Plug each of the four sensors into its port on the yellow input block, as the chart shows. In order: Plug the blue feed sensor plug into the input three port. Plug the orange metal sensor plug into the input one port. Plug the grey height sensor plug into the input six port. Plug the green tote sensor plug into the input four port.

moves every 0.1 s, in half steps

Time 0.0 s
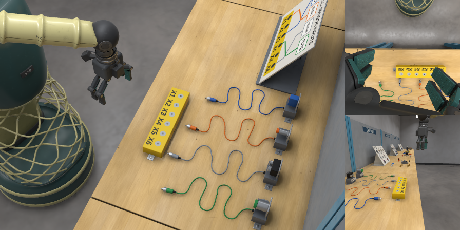C554 R454778477500600499560501580112e340690455

hold
B500500506
B500500520
R503500503 B500500537
B500500551
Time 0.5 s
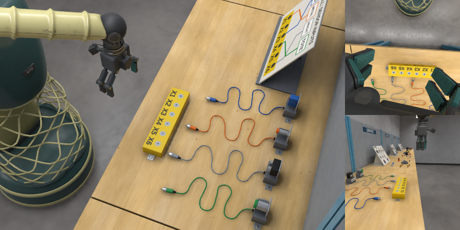C554 R461778488500600500554500584112e346690456

B500500559
R500500502 B500500559
B500500551
B500500537
B500500519
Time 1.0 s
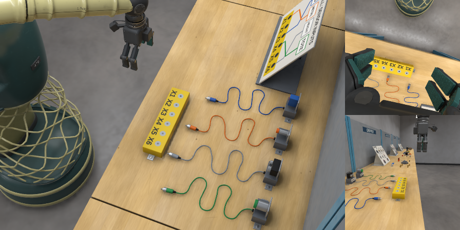C554 R474778514499600499538501592112e368690464

R498498496
hold
R498500498
hold
hold
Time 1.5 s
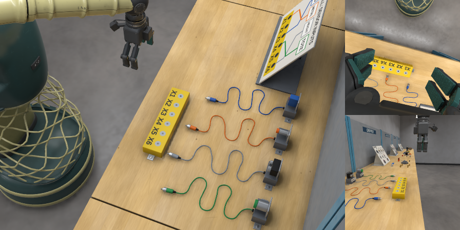C554 R473778514500600499538501593112e368690464

hold
hold
R504504502502500500500
R510508504504500498500
R514514504506502498500
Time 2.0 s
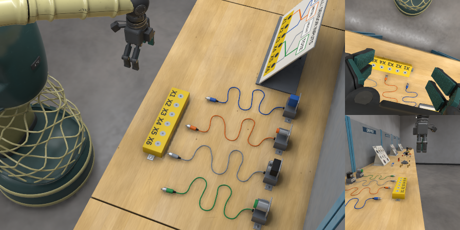C554 R475779514500600501538499593112e369691463

R518518506508502498500
R526522510510504496500
R530526510512504496500
R534532512514504494500e524516492
R540536513514506494500
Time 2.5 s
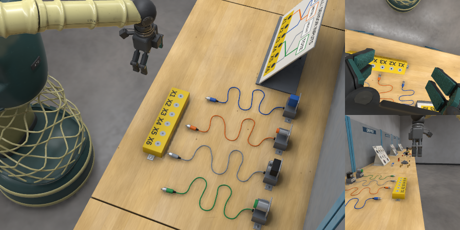C554 R482786517504599512541487590112e375695461

R544540515516508492500
R548544515520508492500
R552546515522510490500e536534483
R560546523524510488500e538534489
R565536543528512486500e540534489
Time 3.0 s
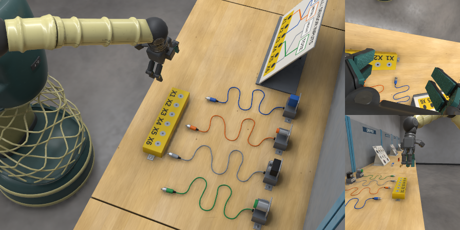C554 R497798523513594530547467582112e385703457

R569518561534512482500e538530493
R571496575536514479500e532526498
R571482581538516477500e530524502
R575474579538518477500e530524502
R581470569538522475500e532526502
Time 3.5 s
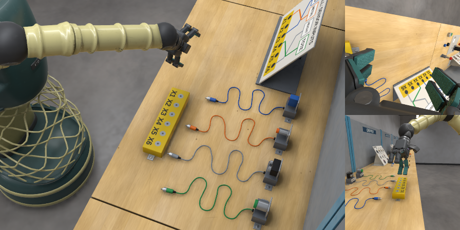C554 R517796542536575555548434558112e395711458

R583468559538526475500e532530502
R585468549536530477500e534532502
R587468537534534478500e536534503
R588472521532538480500e536536501
R584478507530542482500e536538503
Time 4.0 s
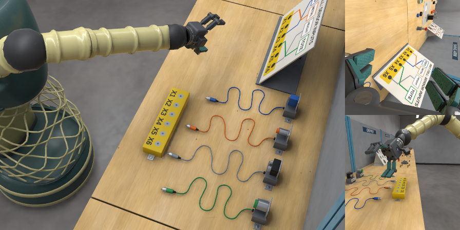C554 R540788552565548559545413520112e404719460

R580486495528546484500e536538505
R576496483524548488500e536540505
R570506473522550494500e536540507
R562510469518552500500e536538513
R552510475518552504500e534532520
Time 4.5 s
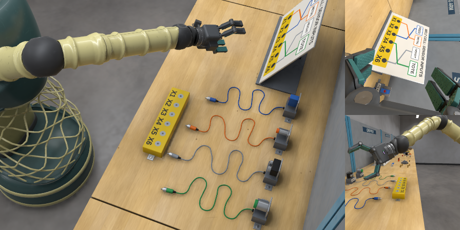C554 R558788547587534536542410486112e414728463

R538512481516550508500e532528526
R526518484514548512500e530524530
R516530486512546518500e530524532
R504540490510544524500e528522532
R492548492508542528500e526522534
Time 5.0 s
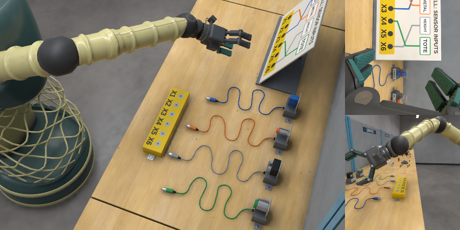C554 R565796542588547499542422454112e421735470

R484552490510540530500e524522530
R484552472520544532500
R491552448530552532500
R493552432536558530500
R489552434536558529500
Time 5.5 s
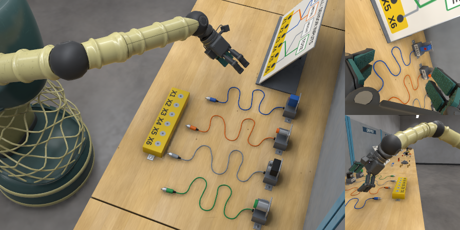C554 R562811530565573479532449420112e427743474

R481550442534554528500
R477546452532550530500e512532496
R475540460530548528500e512528500
R470538470528544528500e512530498
R470534476526540528500e510530496
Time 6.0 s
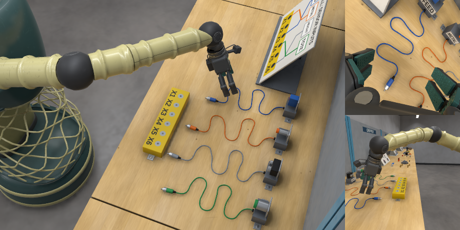C554 R555822518534592481501479402112e431752471

R472528482524534526500e510528496
R474522488520530524500
R474520492518528522500
R478516494516524520500
R480512496514520518500
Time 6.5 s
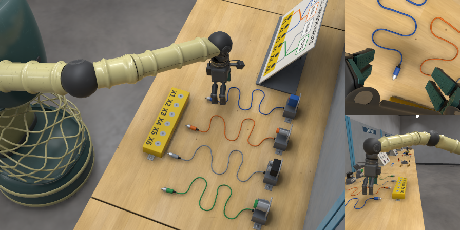C554 R549828516512599491479494402112e433759470

R482508498512516514500e504512498
R486506500510514512500e502508500
R490504500508510510500e504508502
R494504500506506508500e502508502
R496502498504504504500
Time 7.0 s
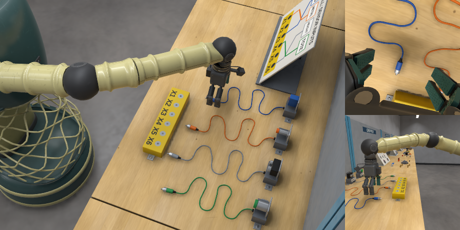C554 R546830515500600500468500405112e434762470

R496500500502502502500
hold
hold
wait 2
R500498502
hold
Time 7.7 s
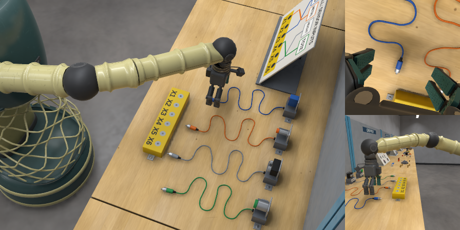C554 R545830515500600500468500405112e434762470

hold
hold
R502508502500500500460
R502516504500500500460
R502526506500500500460
R502530504500500500460
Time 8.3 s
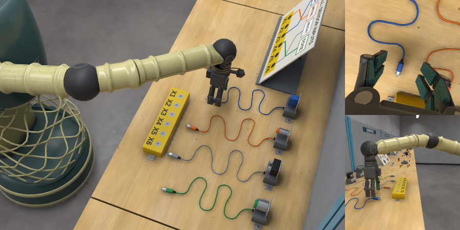C554 R546833516500600500468500405071e434764470

R500530504500500500460
R500526502
R500520502
R500516500
R500512500
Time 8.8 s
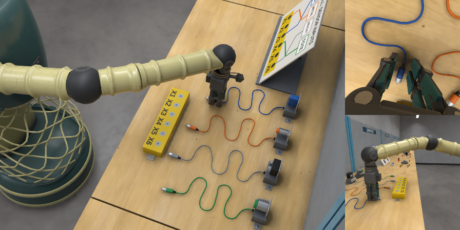C554 R546839516500600500468500405031e435767470

R500506500
hold
R500500500500500500469
hold
hold
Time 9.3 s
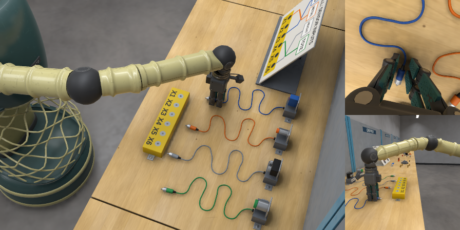C554 R546840516500600500468500405015e435767470

hold
hold
hold
R496480500
R492458496498500496500
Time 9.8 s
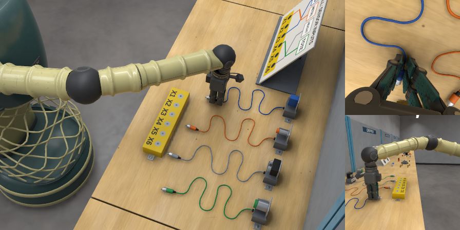C554 R546838516500600500468500405013e435767470

R482444490494500484500
R472442484490500472500
R464444481487500460500
R462450483485502454500
R458458483485502454500
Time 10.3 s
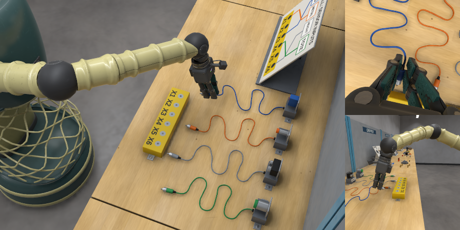C554 R537824512533594488467500406013e421745457

R454462479485500454500
R450468477485500454500
R446470477485502454500
R444476477483502454500
R444482477483502454500
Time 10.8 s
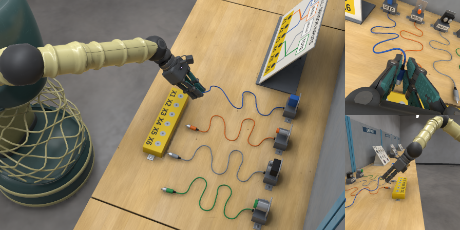C554 R523816505569568475466500406013e402723451

R446488479483502454500
R448490479483502452500
R448494481483502452500
R450498481483502452500
R454504485483502452500
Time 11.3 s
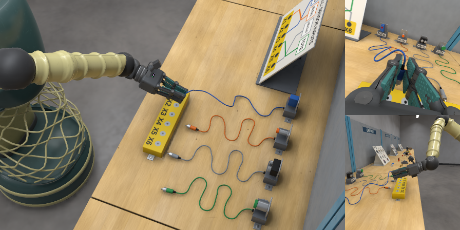C554 R509815500590529467466500406013e397722446

R458508485483502454500
R464512487485502460500
R468514486486504468500
R478518488490504478500
R486520494
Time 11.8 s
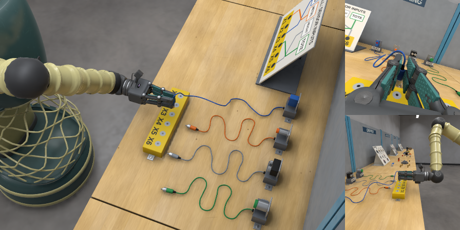C554 R500819497594499465465500406013e405730446

R494514496498502496500
hold
R502500500
hold
hold
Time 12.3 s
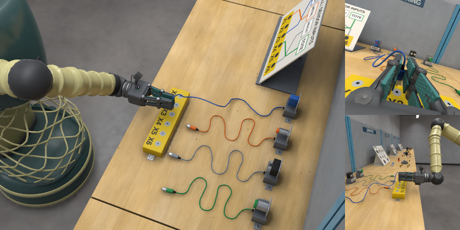C554 R500820496593498465465500406013e406732446

hold
R500500498
R500504498
R500508496e504500506
R500510496498500500500e506502506
R500508498e504504502
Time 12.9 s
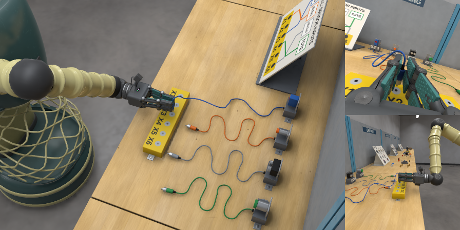C554 R500821496593497465465500406013e407733446

R498508498
R500508498
R500510500
R500510500
R500510500
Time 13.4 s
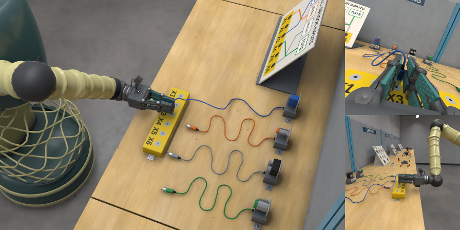C554 R500824495593497464464499407013e408734446

R500510500
R500510502
R498512502
R498514502
R500516502
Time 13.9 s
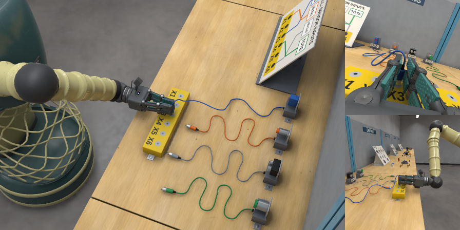C554 R500826495593496464464499407013e410736446

R500518502
R500518502
hold
R500508502
R500506502
R500502502
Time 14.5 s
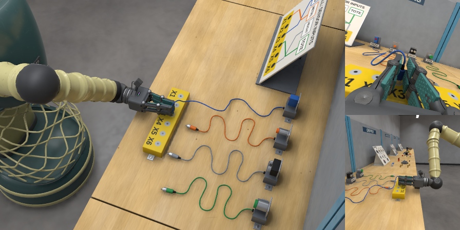C554 R500827495593496464464499407013e410737446

R500498502
hold
hold
R498498502500500500518
hold
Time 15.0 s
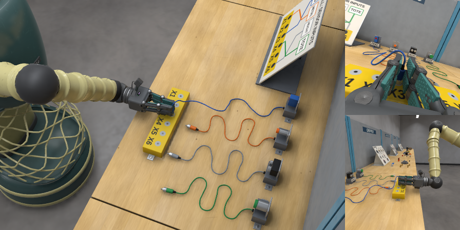C554 R500827495593497464464499407014e410737446

hold
hold
hold
hold
R482494506e496488504
R466488514502500504500e488480502
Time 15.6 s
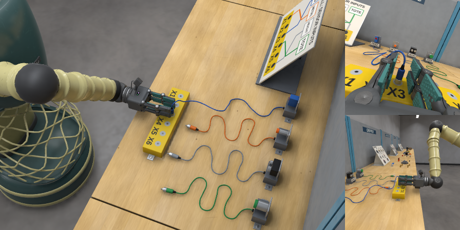C554 R498827496593498464464499407031e409736447

R462476515506500516500e464462489
R466466512512502528500e440444479
R478460508515502538500
R492460506517502544500
R504462500517500548500
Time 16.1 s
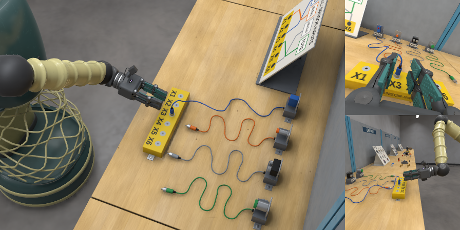C554 R491818498590526464463499407031e394722442

R510462494519500548500
R518462488519502548500
R526466488519502548500
R534472484519502548500
R540478481519502546500
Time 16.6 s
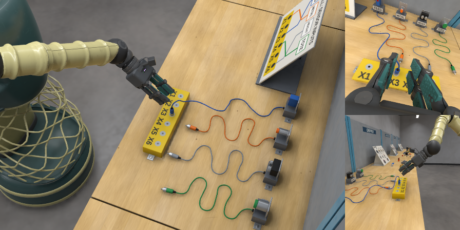C554 R497809496568567471462499408031e380711441

R546486479521502546500
R550494479521502546500
R554504475519502548500
R554514475519500546500
R554526475519500546500
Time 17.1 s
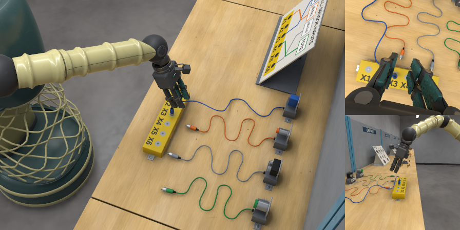C554 R510808489532593486461500408031e391722438

R554536475519502544500
R556556477517502540500
R554574479514502532500
R540580483508500518500
R524572488502500506500
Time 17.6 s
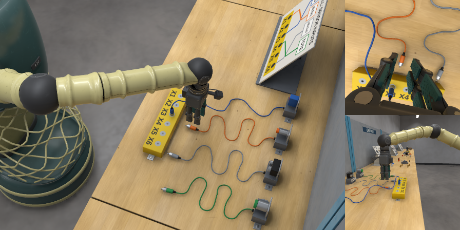C554 R525824483500600500460500408031e412745443

R510550496
R504534502
R502516502
hold
R498498500
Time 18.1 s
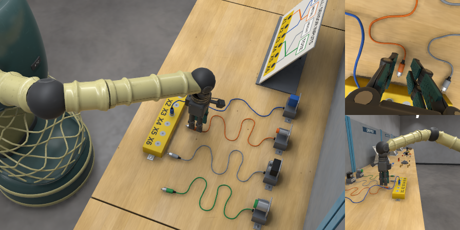C554 R526832483500600500460500408031e415749443

hold
R498502500
R498516498
R498530498
R500534500
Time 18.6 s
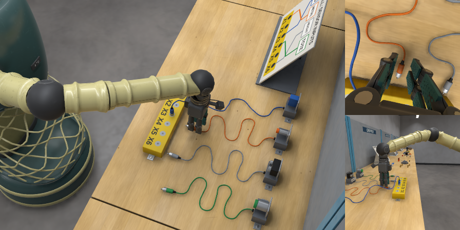C554 R526835482500600500460500408031e415751442

R500530500
R500520502
R500510500
R500504500
R498500500500500500469
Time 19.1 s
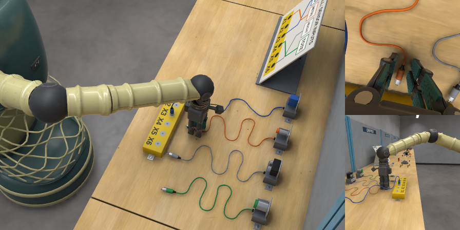C554 R526840482500600500460500408031e416753442

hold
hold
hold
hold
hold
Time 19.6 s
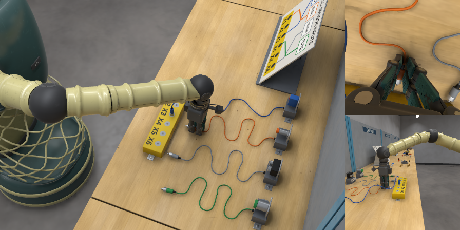C554 R526840482500600500460500408013e416753442

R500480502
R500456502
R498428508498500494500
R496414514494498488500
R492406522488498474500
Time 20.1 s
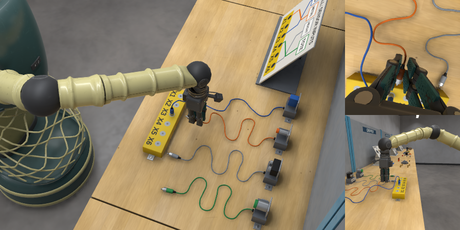C554 R525824484507600497460500408015e412745442

R490406530483498462500
R486414534481498454500
R483426536481498452500
R483440538481498452500
R481446540481498452500
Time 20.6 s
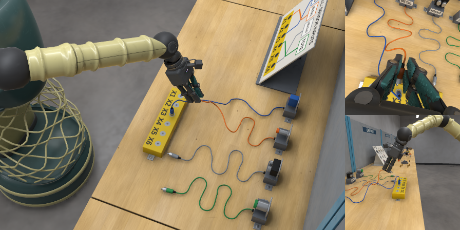C554 R522806492544588481461500408014e396721446

R479456544481498452500
R477466544479498454500
R477478542481500454500e479448558
R477486542481500452500e495468546
R477498540481498452500
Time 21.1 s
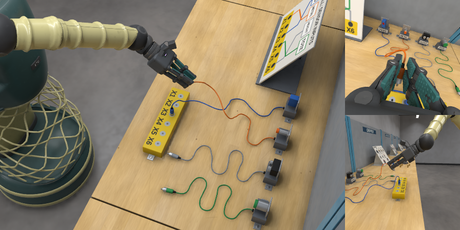C554 R515798504579552468463499407014e388704460

R479510540481498452500
R479522540481498450500
R479534538481498450500
R481556536483500452500e587554557
R484576532485500458500e599570565
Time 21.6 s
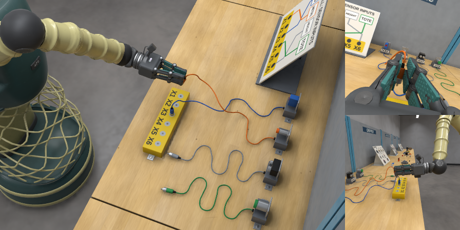C554 R509808514593508465465500406014e402711470

R488580524488500472500e585570551
R494574512e564562531
R498556504498502496500e542546517
R500538502e526530508
R500518500
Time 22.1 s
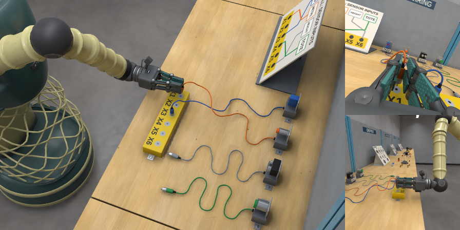C554 R508823517593498465465499407014e417725478

hold
hold
hold
hold
R500500498
hold
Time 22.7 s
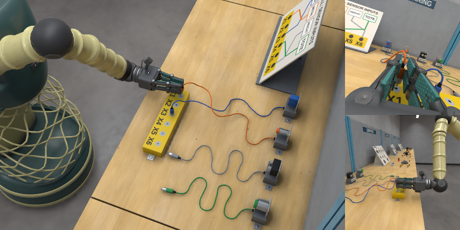C554 R508823517593498464464499407014e418725478

hold
hold
R500480500
R504460502502502504500
R510450504506506514500
R516452506510508526500e454452485
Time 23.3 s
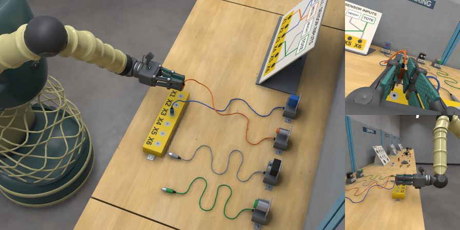C554 R509816517593503462462499407013e413720476

R518462506516510534500e454454483
R520472508519512540500e462466481
R524482510521512544500e472478484
R528488510521512544500
R530492512523514544500
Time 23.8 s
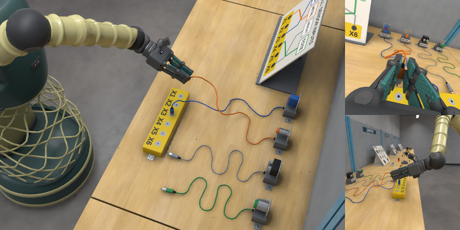C554 R514810519582538457453499412013e405713473

R530498514525514544500
R532506516527514542500
R534512514529514542500
R534518516529514540500
R534522516531514540500
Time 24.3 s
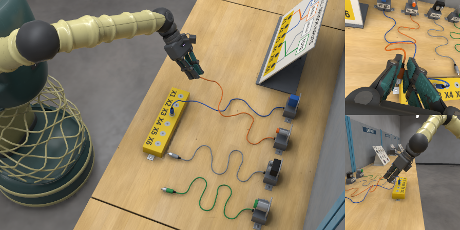C554 R524811524549579463441499419014e412722470

R534526516531514538500
R534530516531514538500
R534534516533514538500
R532540516533514536500
R534550514532512530500
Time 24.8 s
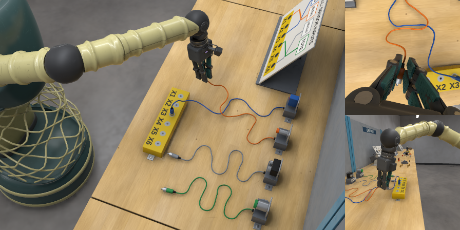C554 R533819528513598487431500428014e426744469

R534560516526510526500
R530566516516508516500
R524566512
R514556506
R506542502
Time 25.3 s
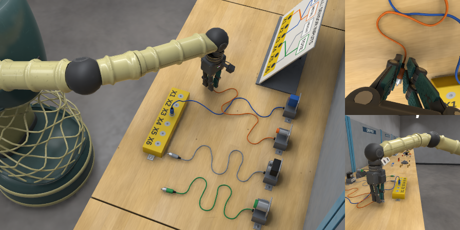C554 R540836532499600500427500432014e435762474

R504526504
R502514504500500500517
hold
hold
hold
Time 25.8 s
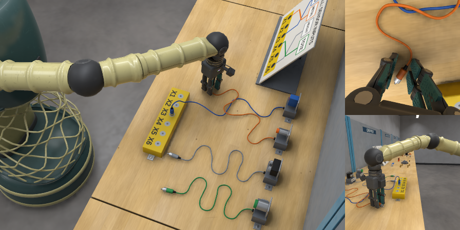C554 R541840532500600500427500432031e436764475

R498498500
hold
R500500498
hold
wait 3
R498500502
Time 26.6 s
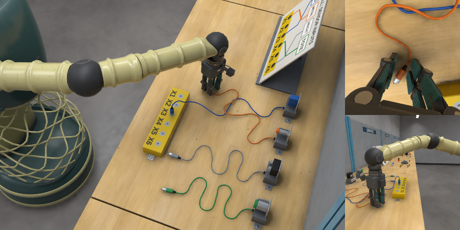C554 R541840532500600500427500432031e436764475

hold
hold
hold
R498500500500508500500
R498500498500516500500
